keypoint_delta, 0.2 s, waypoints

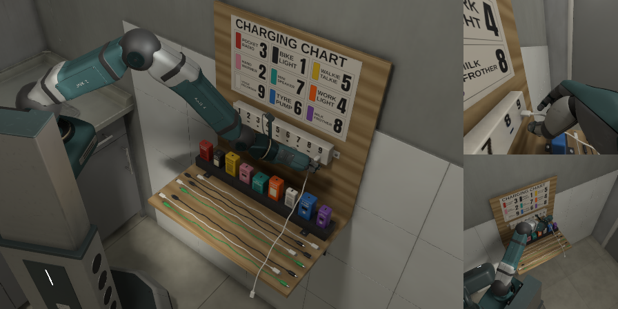R 230 926 981, 59 65 47, 67 -8 -73, 16, tips 15 26 125, 15 69 125, 7 43 74. Base. Camera 1989, 0 67 74, 100 0 0

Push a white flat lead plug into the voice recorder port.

R493491494501500496496501503t500500500i500499500m500500500 B500500500
